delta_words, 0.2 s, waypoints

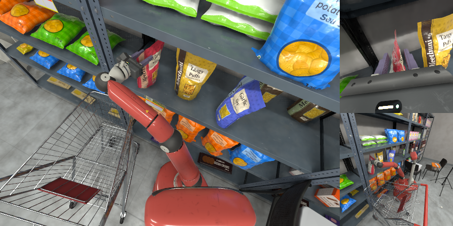R -55 516 570, 63 4 77, 77 0 -64, 41. Camera 1594, 9 87 48, 99 -10 0

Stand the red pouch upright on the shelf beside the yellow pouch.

R left 2 away 1 tipaway 0 open 12
